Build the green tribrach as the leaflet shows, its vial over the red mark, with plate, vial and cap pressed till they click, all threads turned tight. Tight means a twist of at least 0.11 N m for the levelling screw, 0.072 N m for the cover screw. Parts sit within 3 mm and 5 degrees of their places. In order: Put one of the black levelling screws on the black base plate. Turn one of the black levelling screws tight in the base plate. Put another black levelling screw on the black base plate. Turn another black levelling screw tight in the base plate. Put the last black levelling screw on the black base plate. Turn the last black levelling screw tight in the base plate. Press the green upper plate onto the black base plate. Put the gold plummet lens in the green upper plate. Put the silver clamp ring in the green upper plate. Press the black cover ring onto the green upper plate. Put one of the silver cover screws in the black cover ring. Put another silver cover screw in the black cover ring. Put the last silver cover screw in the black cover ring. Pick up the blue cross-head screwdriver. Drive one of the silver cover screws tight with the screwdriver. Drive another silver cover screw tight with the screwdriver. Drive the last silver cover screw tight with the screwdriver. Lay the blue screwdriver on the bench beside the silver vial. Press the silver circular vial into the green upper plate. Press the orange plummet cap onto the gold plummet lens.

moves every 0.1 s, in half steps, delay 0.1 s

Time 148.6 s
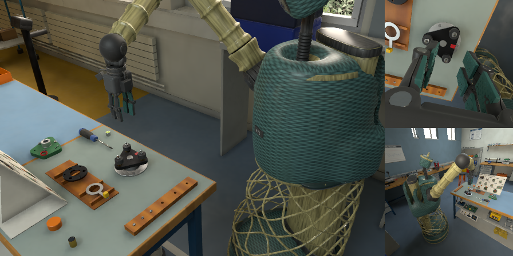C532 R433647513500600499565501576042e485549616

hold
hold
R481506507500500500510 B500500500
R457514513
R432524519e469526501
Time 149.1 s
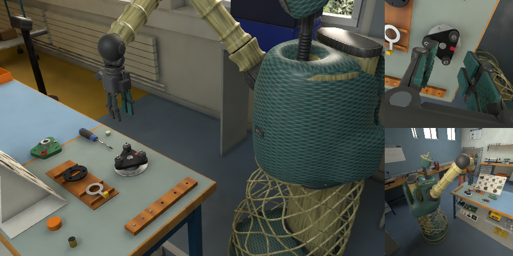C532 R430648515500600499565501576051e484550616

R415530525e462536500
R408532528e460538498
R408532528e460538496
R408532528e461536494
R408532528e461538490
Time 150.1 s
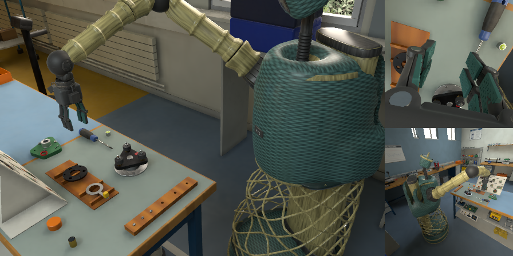C532 R378667531501600500565500576052e461574611

R406532527
R406530527
R409530526e462556472
R417528525e464556472
R428526521e470552473
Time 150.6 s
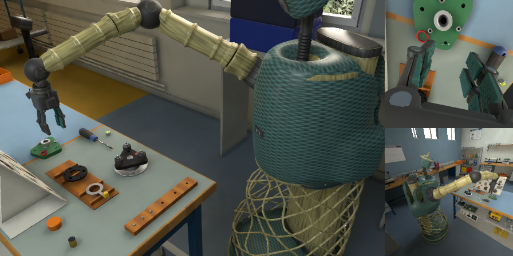C532 R355675538501600500565500576052e452586605

R447516514
R468508507
R488502502
hold
hold
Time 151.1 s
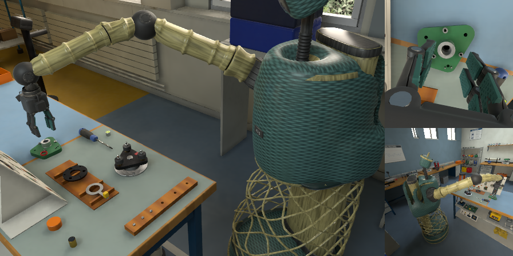C532 R344679541500600500565500576052e447595600

hold
hold
R496512497
R493528495
R495542495
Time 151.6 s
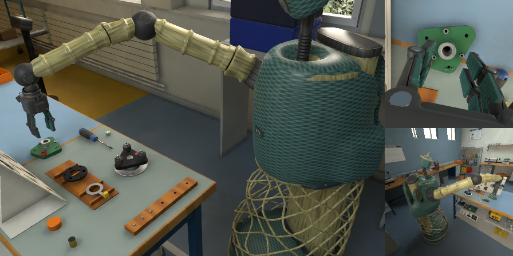C532 R344681540500600500565500576052e447596599

R498548498
R500540500
R500528498500498500500
R502520498
R502516498500500500500e495512505
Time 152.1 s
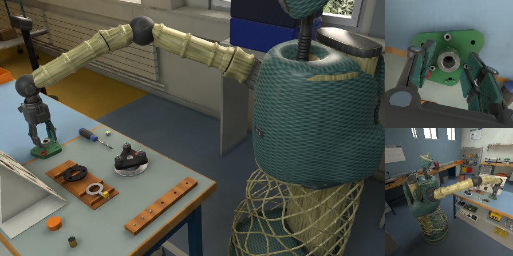C532 R343691540500600500565500576052e445600598

hold
hold
R500498500
R500498500500500500460
R500500500500500500460
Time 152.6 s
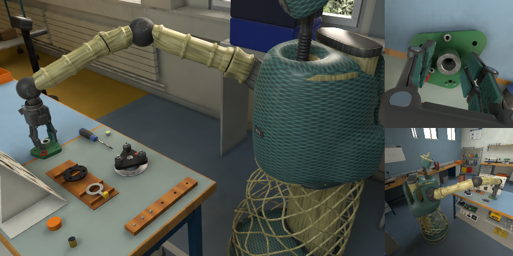C532 R343693540500600500565500576049e444602598

R502500498500500500460
R502500498500500500466
hold
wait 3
R500482500
R504464499500498500500
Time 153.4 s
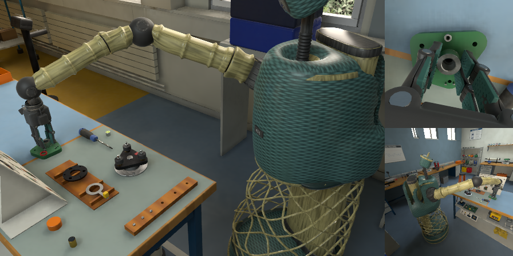C532 R343693540500600500565500576033e444602599

R520442491500484500500
R539430482500466500500
R563440472500448500500e525454534
R583460465500434500500e526460543
R591472462500424500500e524466542
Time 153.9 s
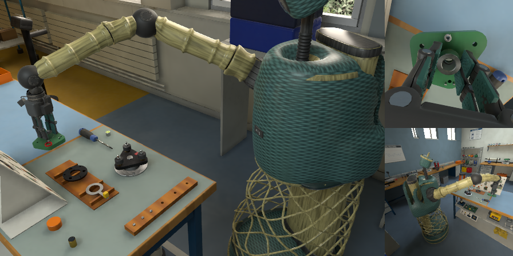C532 R354679535500600500538500592033e450590605

R594474460500416498500e520474540
R592474460500410498500e516482537
R592474460500406498500e515488535
R591476462500406498500e513492532
R594476460498406498500e512494528
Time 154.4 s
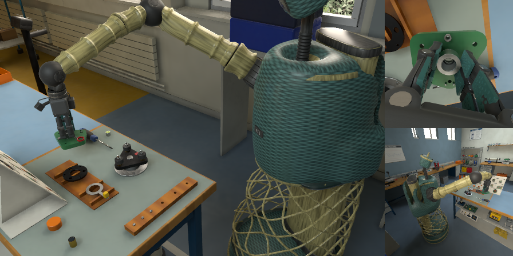C532 R376673526499600501465499594033e454585614

R592474460498408498500e508496524
R592474460500412498500e507496517
R592476460500418498500e506494511
R591478462500428498500e505496509
R580478466500444498500
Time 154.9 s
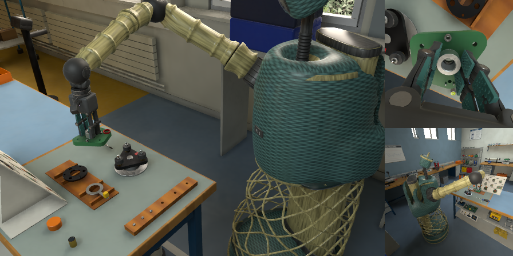C532 R402667515500600500406500535033e457583620

R565482472500458498500
R546490479500474498500
R527498486
R513500494500496498500
hold
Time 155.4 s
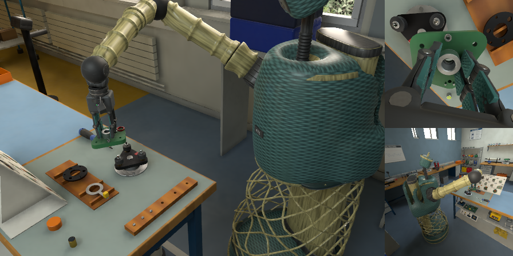C532 R418664509500600500400500501033e459581620

R500498500500500500500
hold
hold
hold
R523500498
R547502496500498500500e505496509
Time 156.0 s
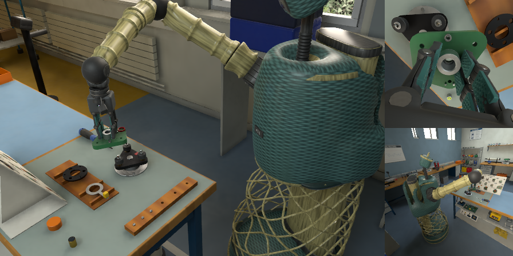C532 R418664509500600500400500501033e459581620

R564502492e507496509
R566508490500496500500
R552522492
R531532495
R512530498
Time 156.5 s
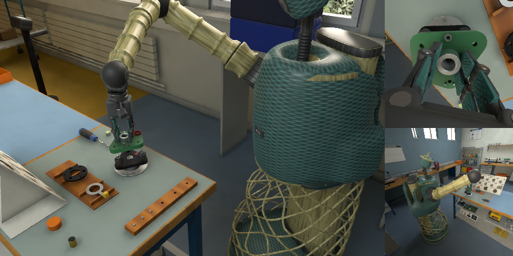C532 R434669507500600500400500499033e460580620

R504520499
R502512500
R502510500
R500508500
hold
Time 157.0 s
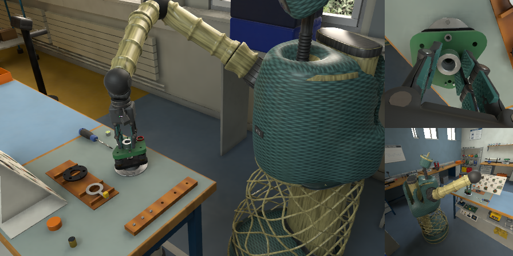C532 R434674507500600500400500499033e459581620

hold
R500504498e494508501
R500512498
R500518500
R500522500
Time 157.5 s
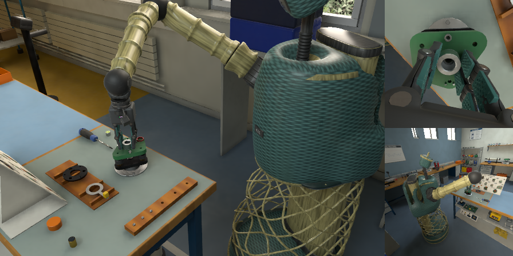C532 R434674507500600500400500499033e458582620

hold
hold
R498512498
R498504498
R498498498
R498492498
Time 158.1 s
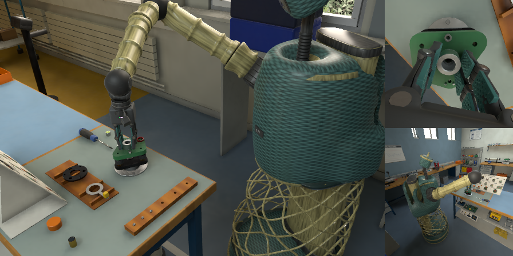C532 R434674507500600501400500498033e458581620

hold
hold
R498494498498500500513
hold
R500496500
hold
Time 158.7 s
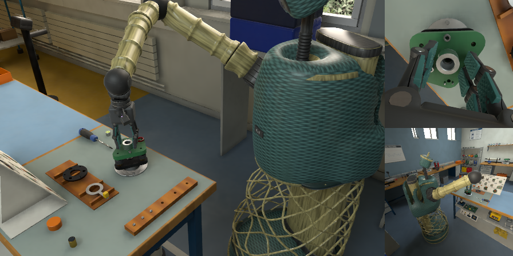C532 R434673507500600500400500498046e459581620

hold
hold
R502480500
R501458496500502500490e510486500
R494444473e505484479
R484450447502502500500e498482451
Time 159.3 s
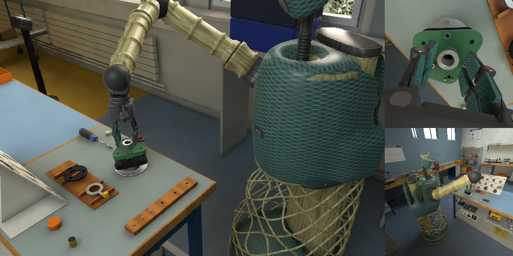C532 R434669507500600500400500499045e460580621

R476478423502504500500e486490425
R472508410500506500500e478502409
R471522406500506500500e477510403
R471524406500506500500e479514403
R471524404500506502500e481518404
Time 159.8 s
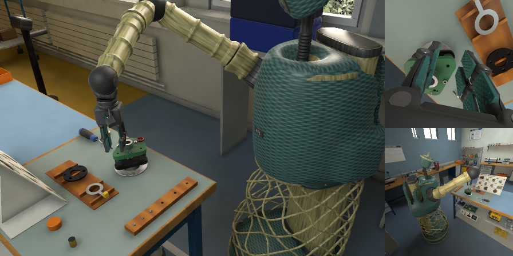C532 R428665486501600501400501503036e456578600

R471526404498506502500
R471526406498506502500
R471526406500508502500
R471524406500508502500e493534404
R471526406498506502500e493542408
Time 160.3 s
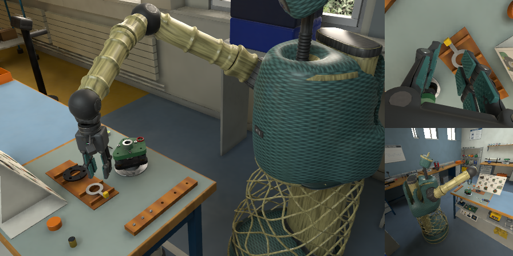C532 R419671460501600501400501509036e452584572

R471526406498506502500e499542405
R471524406498506502500e506542402
R471524404500506502500e510548400
R471526406500506502500e515552397
R473526415e517552406
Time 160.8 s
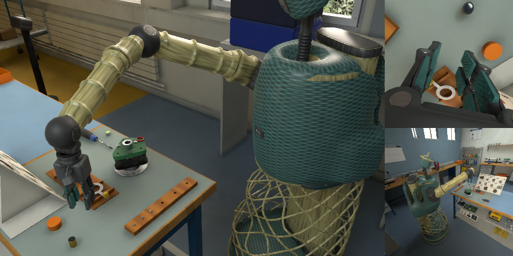C532 R411679432501600501401501516036e454600539

R477522427497504504500e517548422
R486516451
R492514472
R496508489500500502500
hold
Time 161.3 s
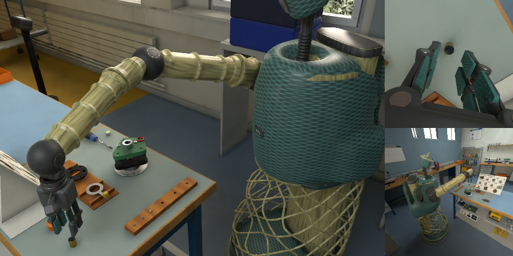C532 R406684417500600500402500518036e457608525

hold
hold
R500516498
R503534496
R503538496
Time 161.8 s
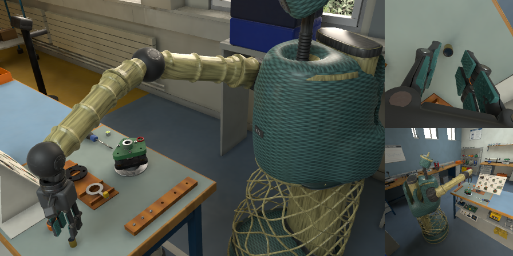C532 R406686417500600500402500518036e457610525

R500532498
R500524500
R500518500
R502510500
hold
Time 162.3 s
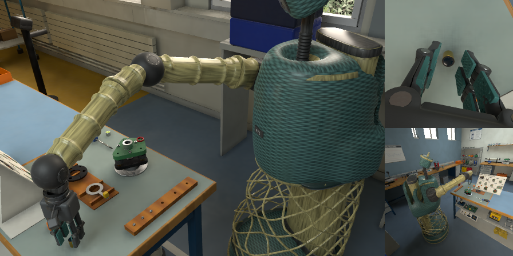C532 R406694417500600500402500518036e456612524

hold
R500498500500500500464
hold
hold
hold
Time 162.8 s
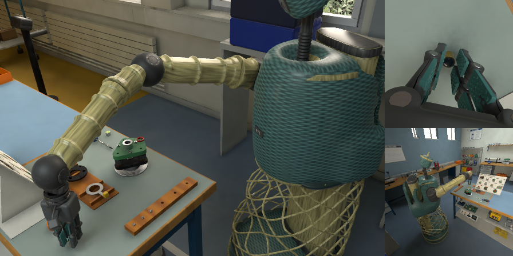C532 R406694417500600500402500518016e456612524

hold
hold
R500482500
R502462502e501486508
R507438517e498466526
R512426538e494446548
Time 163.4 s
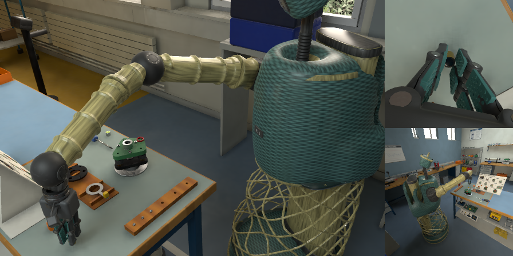C532 R407688417500600500402500518016e456608527

R520434566
R526454587500498498500
R529466598
R530468600e489448608
R532470600500498498500e493454608
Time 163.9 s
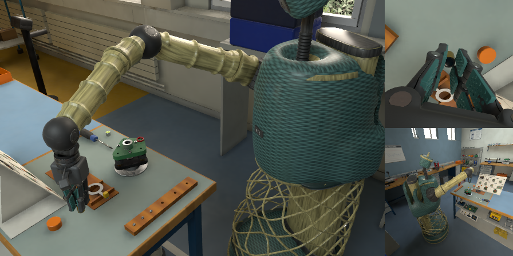C532 R412675435499600500402499517016e454593547

R530470600e497458605
R530470600e504460602
R532470600502498498500e508464601
R533470598e510468599
R531470598e514472600
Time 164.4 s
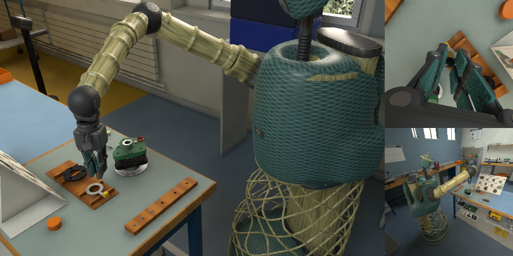C532 R422666465499600499401499516016e455579582

R530472600e518476600
R530472600500498498500e520480601
R530470600e524484601
R531472598e527488598
R530480592e526494591
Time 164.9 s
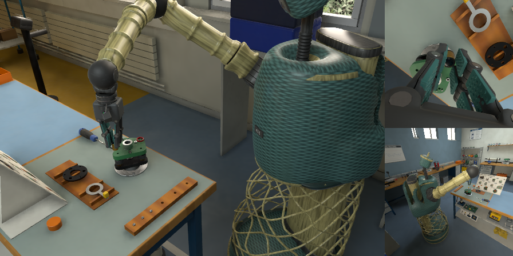C532 R430658493499600499401499515016e461574611

R525488581e522500578
R514506549502498498500
R505520517
R500518500502500498500
hold
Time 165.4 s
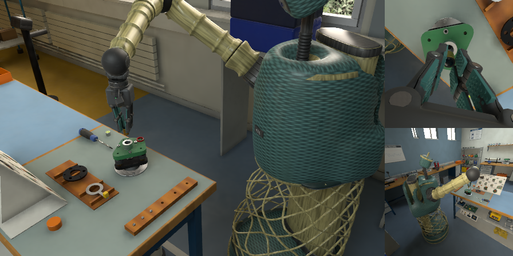C532 R434658507500600499401500514016e464574622

hold
hold
R500500500
R500500500
R500500500
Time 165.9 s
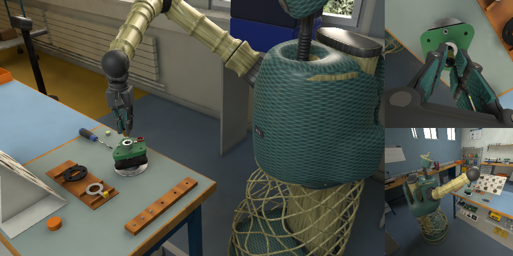C532 R434658507500600500401500514016e464575622

hold
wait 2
R500518500
R500536500
R500538498
R500530498e490514498
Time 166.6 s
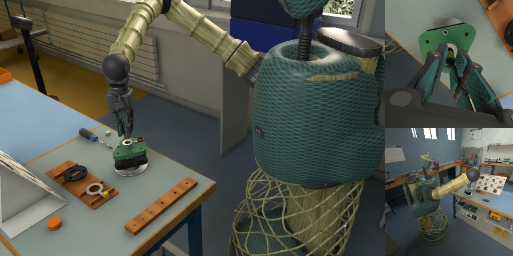C532 R434663507500600500401500514016e463576621

R502522500
R500520500
R500522500
R500518500
hold
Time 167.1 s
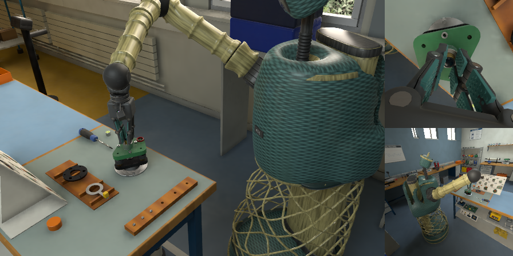C532 R434670507500600500401500514016e461578620

R500502498
hold
hold
R500500500500500500516
hold
hold
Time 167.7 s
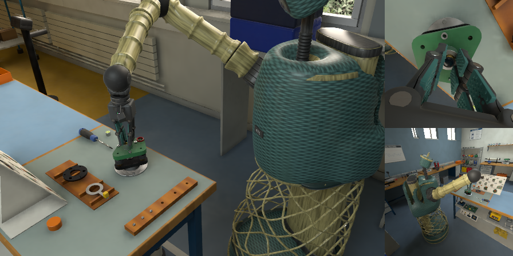C532 R434671507500600500401500514032e460578620

hold
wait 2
R500476498
R499452496500498500497e510488504
R494436477500486500500e504488488
R485442453500472500500e494492463
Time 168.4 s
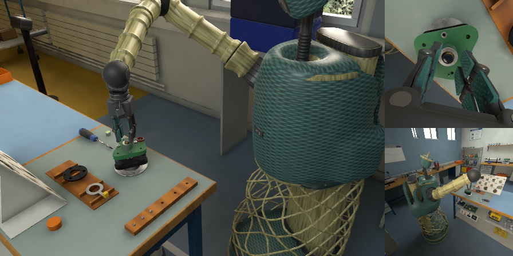C532 R434666507500600500401500513031e462577620

R474480425500458500500e474510433
R468522410502446500500e459530414
R465542403502436500500e456542406
R465542403500434500500e460546408
R467542403498436502500e464550409
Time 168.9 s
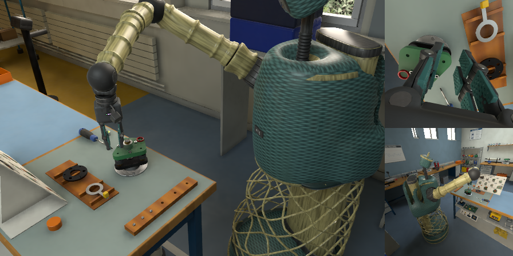C532 R427663487501600501405501470029e454581602

R468544408498440502500e470550412
R472550421500450502500e476548423
R479554440500462502500
R489546466498476502500
R498534489498488502500
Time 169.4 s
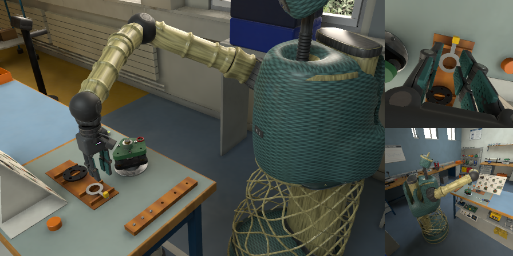C532 R419675464501600501431501428029e447594580

R500518500
hold
hold
hold
R500518500
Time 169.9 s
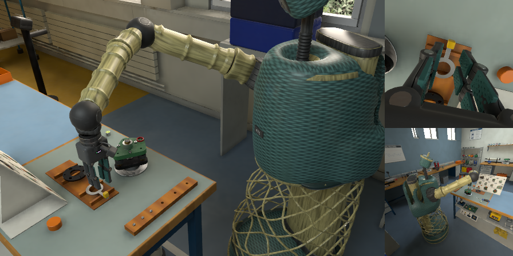C532 R419680463500600500435500424029e446597578

R502538498e492520497
R502546498e490524496
R500542500e492520497
R500530500e494514497
R502520498
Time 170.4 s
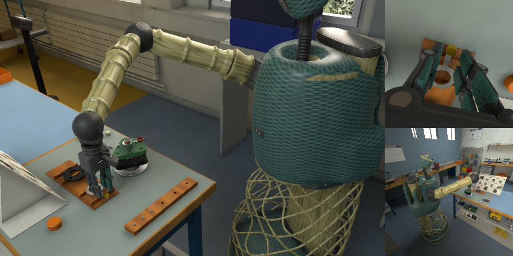C532 R419690463500600500435500424029e444602577

R500510498
hold
hold
R502498500500500500471
hold
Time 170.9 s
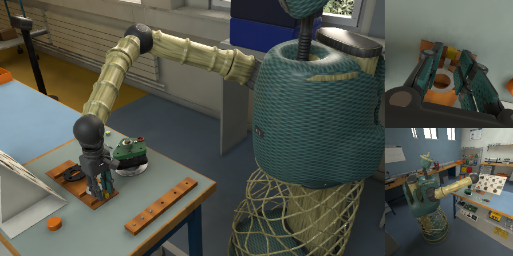C532 R419692463500600500435500424028e444602577

hold
hold
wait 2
R500482500
R500462500500502500500
R502434500500506500500e511472506
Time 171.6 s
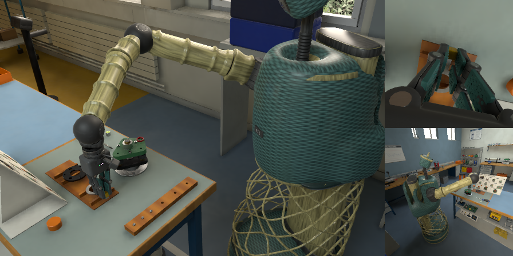C532 R419689463500600500435500424013e444600577

R502416502500516500500e515464508
R502414511500546500500e522448512
R505422519500578500500e528438515
R509440532500592500500e528440525
R511462544500596500500e527446535
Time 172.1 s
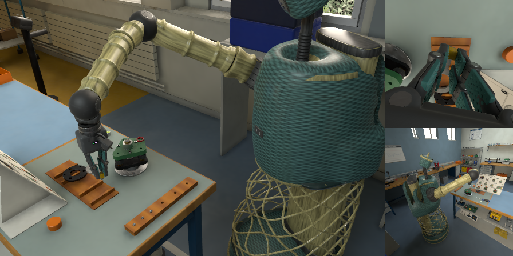C532 R419670465500600499412500452013e449589581

R510480552500596498500e528450537
R510486552500596498500e528454537
R512490551500596500500e529456533
R512494549500598500500e534452530
R510494548500598498500e537452524
